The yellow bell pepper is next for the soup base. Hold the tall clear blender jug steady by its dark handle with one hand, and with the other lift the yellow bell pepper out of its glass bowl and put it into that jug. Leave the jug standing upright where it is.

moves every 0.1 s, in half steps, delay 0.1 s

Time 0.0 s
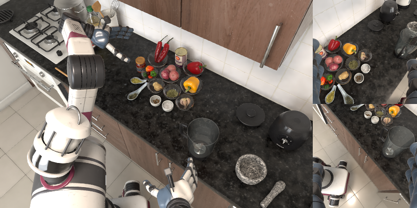C555 R501685314488564576595486528126t500425645i523574647m500574647r477574647e470663201 L460674447584553506503506400126t500576645i523426647m500426647r477426647e442630372

hold
Le484494494
Le458484487
Le441480483
Le436482482
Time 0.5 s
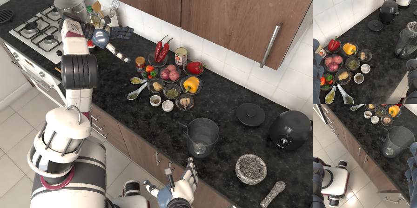C555 R501685314487564576595486528126t500425645i523574647m500574647r477574647e470663201 L460674448584553505502506400126t500576645i523426647m500426647r477426647e438629371

Le444486486
Re482476506
Re465454512
Re459448517
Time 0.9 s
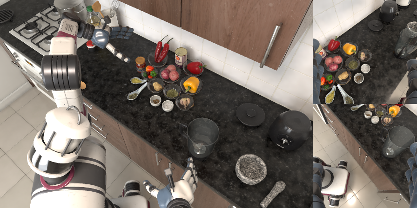C555 R501685314487564576595486528126t500425645i523574647m500574647r477574647e469661202 L460674447584553506503506400126t500576645i523426647m500426647r477426647e428626368

Re460450521
Re459450526
Re459450528
Re460452534
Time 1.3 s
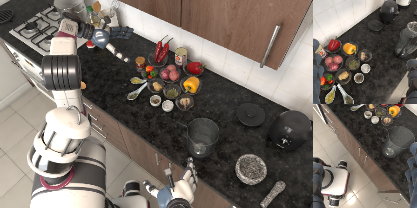C555 R501685314487564576595486528126t500425645i523574647m500574647r477574647e461650206 L460674447584553506503506400126t500576645i523426647m500426647r477426647e428626368

Rt500501500i500499500m500499500r500499500e459452538 Lt500499500i500501500m500501500r500501500
R500506506500502500500t500509500i500491500m500491500r500491500 L504506501500498500500t500491500i500509500m500509500r500509500
R501512511503506500500t500512500i500488500m500488500r500488500 L513514503500494500500t500488500i500512500m500512500r500512500e524506500
R501524520506510500500t500511499i500489499m500489499r500489499 L524528505499490502500t500489500i500511500m500511500r500511500e538510499
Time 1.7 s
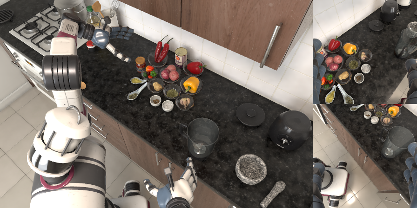C555 R501686315488564576595486527121t500430646i523568647m500568647r477568647e453642213 L460675448584553507504506400121t500571645i523432647m500432647r477432647e428626368

R502534531510514498500t500508499i500490499m500490499r500490499e516514490 L535542509497486503500t500491500i500511500m500511500r500511500
R499544544511518499500t500507500i500489500m500489500r500489500e529524488 L544552514497482503500t500493500i500511500m500511500r500511500
R499550550513520498500t500506500i500488500m500488500r500488500e532520496 L549558516499478504500t500494500i500510500m500510500r500510500
R501554554515522497500t500507500i500487500m500487500r500487500 L552562516499476504500t500494500i500504500m500504500r500504500
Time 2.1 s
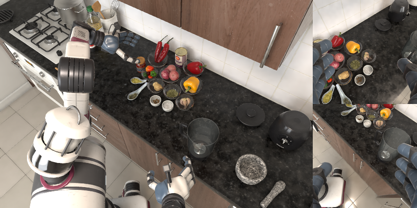C555 R501694322497558581598484515097t500440645i523554647m500554647r477554647e457644211 L468684450582555515515505401097t500560646i523446647m500446647r477446647e437629368

R500556555515522497500t500507500i500488500m500488500r500488500 L553564515497476503500t500493499i500503500m500503500r500503500
R498558557515524497500t500508499i500488500m500488500r500488500 L552564516499476502500t500499500i500501500m500501500r500501500
R498558557515524497500t500509499i500488500m500488500r500488500 L552564516499476502500t500496500i500506500m500506500r500506500e566538488
R500558555515524497500t500510500i500488500m500488500r500488500 L552566516497474503500t500499500i500501500m500501500r500501500e566542485
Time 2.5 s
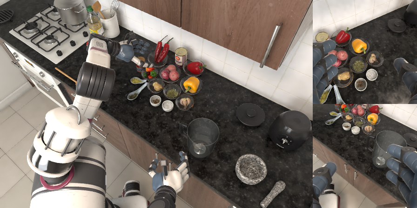C555 R501706334512549586598481497075t500448645i523540647m500540647r477540647e465647215 L479698454577557528532504405088t500555646i523449647m500449647r477449647e449634366

R501556554515524497500t500511500i500488500m500488500r500488500 L555566516499474504500t500494500i500502500m500502500r500502500e545532488
R500556555515522497500t500511500i500495500m500495500r500495500 L553564515499476504500t500485500i500506500m500506500r500506500e522516493
R497556556517522496500t500511500i500495500m500495500r500495500 L552562516497476503500t500497500i500501500m500501500r500501500e520514499
R498556557517524496500t500512500i500497500m500497500r500497500 L554562517497476503500t500501500i500498500m500498500r500498500e526520501
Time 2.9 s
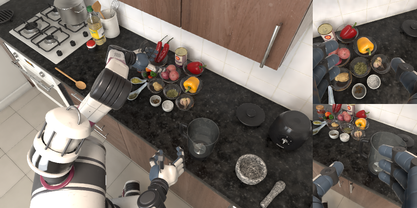C555 R502718346527540587596481479052t500459645i523529647m500529647r477529647e481654224 L491712458569560541548504412075t500547646i523454647m500454647r477454647e459641364

R500556558517524499500t500512500 L555564516497476503500t500505499e524520505
R500556558517522499500t500503500i500497500m500498500r500498500 L555564516499476502500e530526505
R498556557515522497500t500510498i500493499m500493499r500493499 L554562517499476502500e544540501
R498556557515522497500t500502500i500499500m500499500r500499500 L555562516499476504500
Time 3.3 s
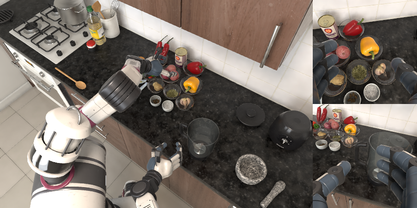C555 R502729358543530585590483461039t500469645i523525647m500526647r477526647e497668242 L502725462560562551563503422082t500551645i523451647m500451647r477451647e465645365

R500556558515524497500t500510498i500497499m500496499r500496499 L556562514497478503500
R498556557517524496500t500501500i500503500m500503500r500503500 L555564516497478503500
R498556557517524496500 L554564517499476502500
R498558557515522497500t500498501 L555562516499476502500
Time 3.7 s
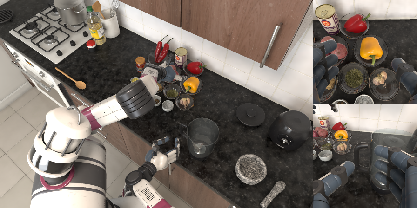C555 R502741370557519580582487444031t500475644i523523646m500523646r477523646e505685265 L513739466549564559575504434082t500551645i523451647m500451647r477451647e476656365

R500558555515522497500e496602587 L555562516499476504500
R499552552513522498500e487594579 L551560515499478504500
R499546547513520498500e482580566 L546554514499480502500
R500536537510514498500 L538542512499484502500
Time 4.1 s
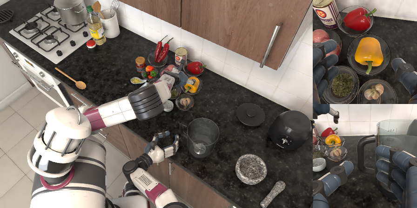C555 R503752382570511571572492431035t500473645i523525646m500525646r477525646e505705284 L524752469536566565585505448082t500551645i523451647m500451647r477451647e483666369

R499526526507510498500 L528530508499488502500
R498516514503506500500 L515516505
L504506501
R500500500
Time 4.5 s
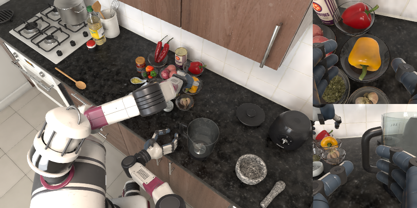C555 R503757387574507567567495426035t500473645i523525646m500525646r477525646e501715292 L529758471531567567589505454082t500551645i523451647m500451647r477451647e485669375

hold
hold
R505504504 L503508505497500503500
R512508510 L508518515495500509500
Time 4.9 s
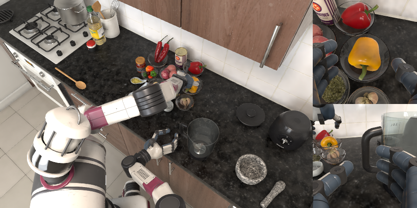C555 R503757387574507567567495426035t500473645i523525646m500525646r477525646e501715292 L529758471531567567589505454082t500551645i523451647m500451647r477451647e485670374

R521512518 L515530529490502515500
R529516525e497518503 L520542538486504519500
R530516529e498534496 L523548538486506519500
R530512526e498532496 L521550534487504518500
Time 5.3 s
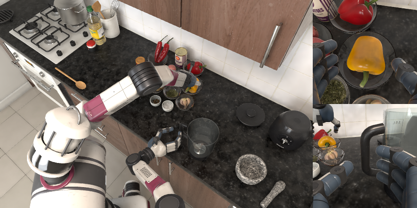C555 R508760391574507566567494426035t500473645i523525646m500525646r477525646e501717293 L532766477523575561587512452082t500551645i523451647m500451647r477451647e481666395

R528508522502500501500 L514548523490502512500
R525506519 L505544512
R520502517 L500538503
R517500514e498512499 L498534499500502500500
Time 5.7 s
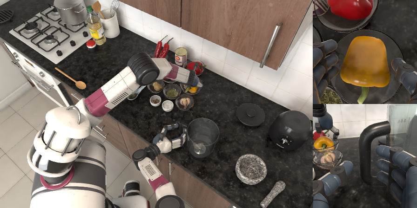C555 R513762396574507566567495426035t500473645i523525646m500525646r477525646e500721293 L535776481518581556585516450082t500551645i523451647m500451647r477451647e478673413

R512500510e498516499 L501524498
hold
hold
Ri500502501
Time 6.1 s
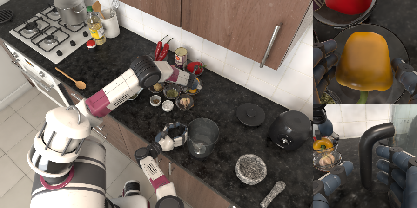C555 R515762398574507566567495426035t500473645i523524646m500525646r477525646e500723293 L534780481519581556585516449082t500550645i523451647m500451647r477451647e480677413

hold
Rt500505500i500497501m500496501r500496501 Lt500494500i500504500m500504500r500504500
Rt500512500i500489500m500489500r500489500 Lt500487500i500511500m500511500r500511500
Rt500512500i500488500m500489500r500488500 Li500511500m500511500r500511500
Ri500492500 Lt500502500i500512500m500499500r500499500
Rt500507498i500496499m500496499r500496499 Lt500497500i500500499m500502500r500502500
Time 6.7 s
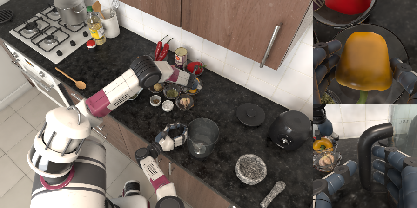C555 R515762398574507566567495426019t500481645i523516647m500517647r477517647e500723293 L535780481519581556585516449073t500546645i523459647m500455647r477453647e480677412

Rt500504500i500497500m500497500r500497500 Lt500486498i500503499m500507499r500507499
Rt500504498i500497499m500498499r500497499 Lt500475496i500506499m500514499r500514499
Rt500508496i500495498m500496498r500495498 Lt500474496i500509499m500515499r500515499
Rt500508497m500497499 Lt500472495i500512499m500518498r500519499
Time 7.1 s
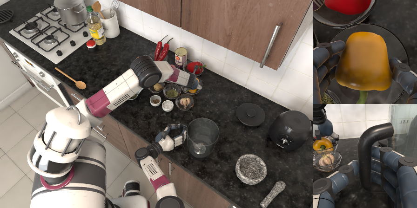C555 R515762398574507566567495426009t500486644i523512646m500513646r477514647e500723293 L535780481519581556585516449070t500543645i523463646m500455647r477453647e480677412

Rt500507497r500495498 Li500512498m500519498r500520498
Rt500508497i500496499m500496499r500494498
Rt500510496i500495499m500495499r500493498 Lt500473494r500518498
L500498500
Rt500511495i500495498m500495498
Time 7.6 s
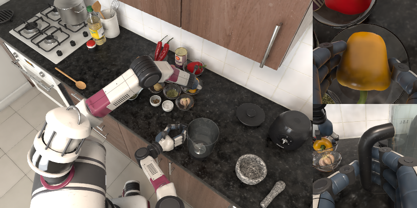C555 R515762398574507566567495426006t500488643i523510646m500511645r477512646e500723293 L535780481519581556585516449067t500542645i523465646m500457647r477455647e480677412

Rt500506498m500498499
Rt500504499m500498499r500496499
Rt500502500i500499500m500499500
Rt500501500r500498499 L500498500
Rt500501500i500500501r500499500 L500494500
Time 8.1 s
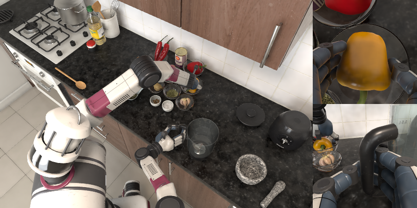C555 R515762398574507566567495426000t500493642i523505644m500509645r477508645e500723293 L535780481519581556585516449067t500542645i523465646m500457647r477455647e480677413

Rt500500501m500499500 L500478500
Rt500499501i500501501 L498462499
L497446497e481462497
Rm500500501r500501501 L498430496
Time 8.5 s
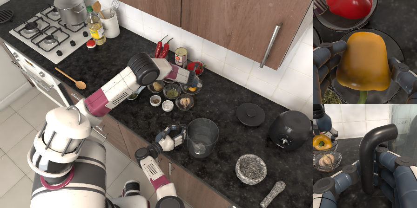C555 R515762398574507566567495426000t500492643i523506645m500509645r477508645e500723293 L535774481519580556585516449067t500542645i523465646m500457647r477455647e478674413

Rt500499501i500501501 L499412489
Rm500501501 L497402479499502502500
Rt500498501i500503501r500501500 L496402462496504502500
Rt500496501i500504500m500501500r500502500 L498410445495508503500e452436485
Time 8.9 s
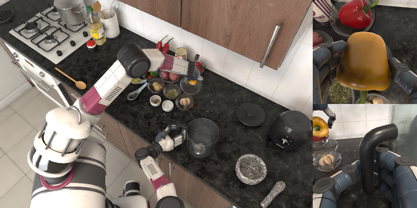C555 R515762398574507567567495426000t500491644i523507646m500509646r477509646e500723293 L534756478519581556584516448067t500542645i523465646m500457647r477455647e471662413

Ri500503500 L499424428493510505500e459442477
Rr500501501 L504436413492512506500e463450476
L503448405491514508500e466458475
L501458401489514506500
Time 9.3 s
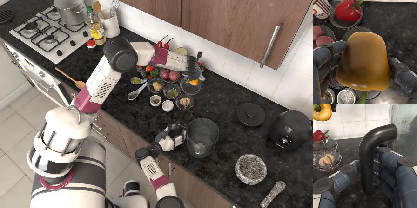C555 R515762398574507566567495426005t500488645i523510646m500510646r477511646e500723293 L534740462521584550579515441067t500542645i523465646m500457647r477455647e461649408

L503462399489514506500
L504460398489516506500
L504460398489516506500e476474476
L503462396489516506500
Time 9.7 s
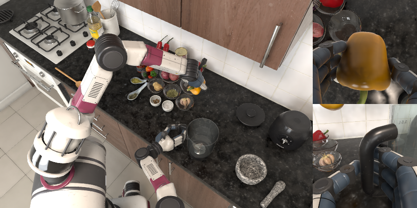C555 R515762398574507567567495426005t500488645i523510646m500510646r477511647e500723293 L535732440522588541571514431067t500542645i523465646m500457647r477455647e454642404

L503464396489516506500
L504466398489516506500
L507474395488518508500
L509480392484522510500e502504513
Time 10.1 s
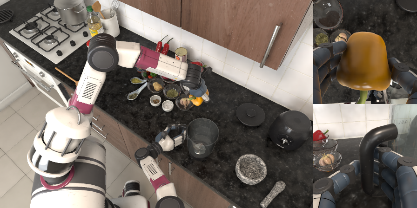C555 R515762398574507566567495426005t500488645i523510646m500510646r477510647e500723293 L535724418523592532562512423067t500542645i523465646m500457647r477455647e450637399

L511488393482524511500e509514523
L513494397482526511500e519522530
L514502398481528510500
L513504405481526510500
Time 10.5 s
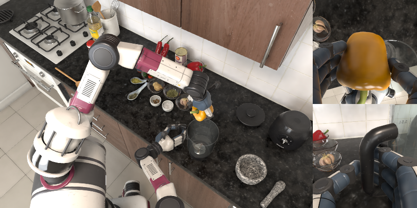C555 R515762398574507566567495426005t500488645i523510646m500510646r477510647e500723293 L537722396520596518547507412067t500542645i523465646m500457647r477455647e452639402

L510506424485520508500
L509504450490514505500
L504504474495508503500e513514509
hold
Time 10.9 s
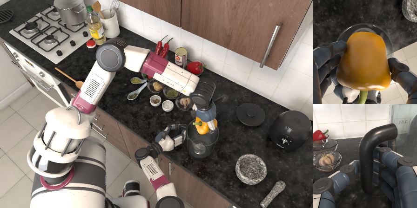C555 R515762398574507566567495426005t500488645i523510646m500510646r477510647e500723293 L539723382516598507534501406067t500542645i523465646m500457647r477455647e457643403

hold
R500500500
Rt500495500i500506500m500506500r500505499
Rt500491500i500510500m500510500r500510499
Rt500491500r500509500
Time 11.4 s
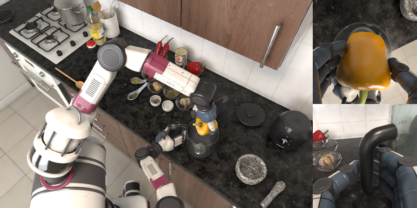C555 R515762397574507566567495426007t500487645i523511646m500511646r477511647e500723293 L539723381516598506534501406067t500542645i523465646m500457647r477455647e458644404

hold
hold
hold
hold
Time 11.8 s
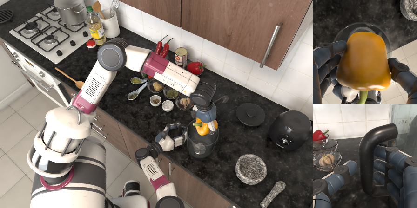C555 R515762398574507566567495426024t500479645i523520646m500520646r477520647e500723293 L539723381516598506534500406067t500542645i523465646m500457647r477455647e458644404

R500500500496500505500
R498500499491500508500
R498498496485502514500
R497498495482502521500
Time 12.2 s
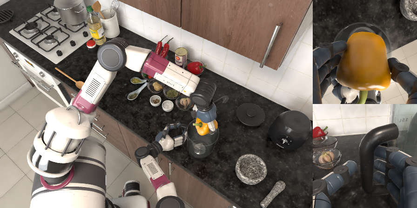C555 R515762397574513566567495426024t500478645i523520646m500520646r477520647e500722293 L539723381516598506534500406067t500542645i523465646m500457647r477455647e458644404

R497498495479500524500
R495498496476500524500
R497498497476500524500i500501501
R497498497479500521500
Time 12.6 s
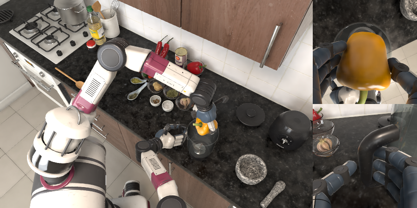C555 R514762396570536561567494426024t500478645i523519646m500520646r477520647e502715291 L539723381516598506534500406067t500542645i523465646m500457647r477455647e458644404

R498498496484500518500
R500498497490500512500
hold
R500500500499500502500i500502500
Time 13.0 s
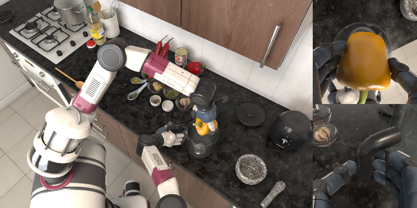C555 R514762396566549557568494427024t500478645i523519647m500520646r477520647e502710291 L539723381516598506534500406067t500542645i523465646m500457647r477455647e458644404

hold
Ri500503500
Rt500505500i500496500m500496500r500495500
R498500499t500510500m500490500
Rt500504500m500496500r500495500
R497500497t500505500i500495500m500495500r500500499
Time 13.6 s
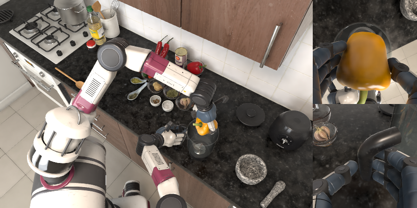C555 R514762395566550557568494427018t500482645i523517646m500517647r477518647e502710291 L539723381516598506534500406067t500542645i523465646m500457647r477455647e458644404

Rt500499500i500495500m500500499
Rt500501500i500501500m500499500r500498499
Rt500510496i500497498m500494498r500493498
Rt500519491i500493496m500489496r500488496
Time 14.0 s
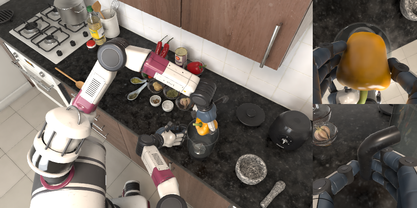C555 R514762395566550557568494427014t500484645i523512646m500515647r477518646e502710291 L539723381516598506534500406067t500542645i523465646m500457647r477455647e458644404

Rt500524487i500489495m500486494r500486495
Rt500521489i500492497m500487495r500486495
Rr500485495
Ri500499500 L500500500499500502500
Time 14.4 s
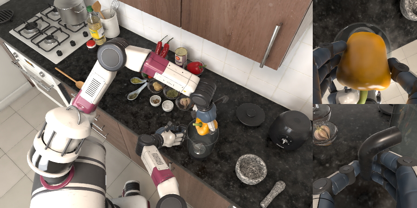C555 R513762395566550557568494427009t500487644i523505642m500513646r477517646e502709291 L539723381516598506534500406067t500542645i523465646m500457647r477455647e458644404

L500506500498500506500
Rt500519490 L498514499495500512500
L498522499493500518500
L500530500493500520500
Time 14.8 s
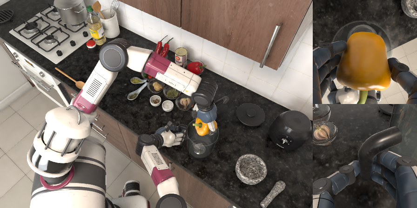C555 R513762395566550556568493427009t500487644i523505643m500513646r477517646e502709291 L539725381512599504534500406067t500542645i523465646m500457647r477455647e460646405

L500540500494500516500
L498548499496500510500
Rt500518491m500488495 L498548499
L500544500
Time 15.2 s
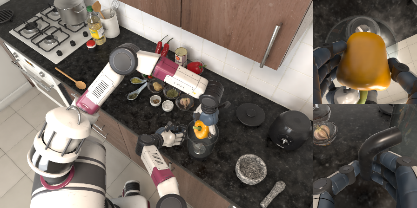C555 R513762395566550556568493427009t500487644i523505643m500513646r477517646e502709291 L539733381500600500534500406067t500542645i523465646m500457647r477455647e466652406

L500540500e511510496
L500534500
L500518500
hold
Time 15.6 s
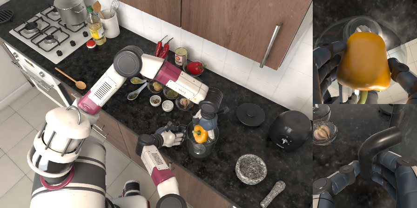C555 R513762395566550556568493427009t500487644i523505643m500513646r477517646e502709291 L539742381500600500534500406067t500542645i523465646m500457647r477455647e469655406

L500498500
hold
L500500500t500481497i500507499m500512499r500512499
Lt500494500i500502500m500504500r500504500
Lt500501500i500499500m500499500r500499500
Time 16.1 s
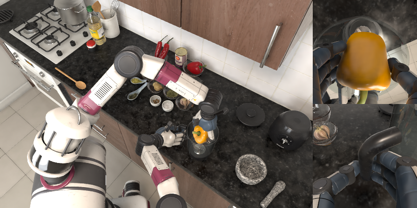C555 R513762395566550556568493427009t500487644i523505643m500513646r477517646e502709291 L539743381500600500534500406068t500542645i523465646m500457647r477455647e469655406

Lt500502500i500498500m500498500r500498500
Lt500502500i500497500m500497500r500497500
Lt500503500i500495500m500496500r500496500
Lt500504500i500490500m500496500r500496500
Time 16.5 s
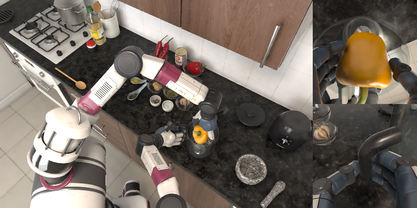C555 R513762395566550556568493427009t500487644i523505643m500513646r477517646e502709291 L539743381500600500534500406075t500546645i523463646m500454647r477451647e469655406

Lt500503500m500498500r500498500
R500500500502500501500 Lm500501500r500502500
Lr500504500
hold
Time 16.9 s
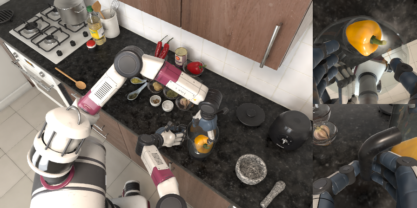C555 R513762395566550556568493427009t500487644i523505643m500513646r477517646e502709291 L539743381500600500534500406079t500548645i523454646m500452647r477450647e469655406

hold
hold
Rt500517492i500498499
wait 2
Rt500512495i500499500m500492497r500490497 L500486500
Rt500504499i500499500m500498499r500497499 L500470500
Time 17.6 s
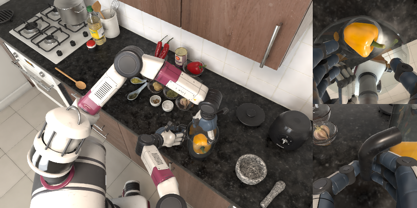C555 R513762395566550556568493427009t500487644i523505643m500513646r477517646e502709291 L539743381500600500534500406078t500548645i523453646m500453647r477453647e469655406

Rt500499500i500501500m500501500r500501500 L499454502501500498500
Rt500498500i500503500m500502500r500503500 L493446508501498496500
Rt500497500i500504500m500503500r500504500 L481448518505496488500
Rt500495500i500506501m500505500r500505500 L470456532510496479500e436450510
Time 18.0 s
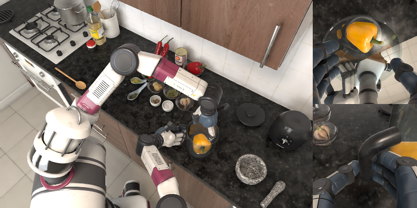C555 R513762395566550556568494427012t500485644i523506643m500515647r477518646e502709291 L538734382502600500534500406079t500549645i523453646m500453647r477453647e465652407

Rt500492500i500511502m500507500r500506500 L462466538511494475500
R497498497i500512503r500502500 L459474541512492474500
R488496492i500510502 L460480542512492474500
R478492483i500506502 L460480542512494474500
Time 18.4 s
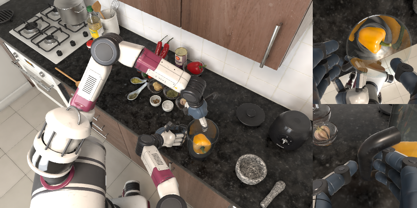C555 R513762395566550557568494427026t500478644i523517645m500522647r477523646e502709291 L530726391521597510539501408079t500549645i523453646m500453647r477453647e446639410

R465486473i500504501 L460480542512494474500
R458482463499498502500 L460480542512492474500
R451472455498494506500t500499500 L460484540513492476500e434484515
R452462448496490510500e515472452 L466488534511494481500e449528586
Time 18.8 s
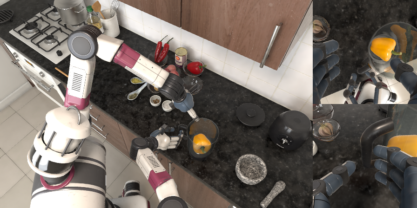C555 R506759389565550557568494427028t500477644i523522646m500522647r477523646e503707288 L523722399537591518543500410079t500549645i523453646m500453647r477453647e433634410

R454456447494486513500e517468443 L476490527509496484500e468550604
R458458451494486513500 L487492524506496487500e480542572
R469464457495488512500 L495494509504498493500e491520532
R478474468498492509500 Le498506509
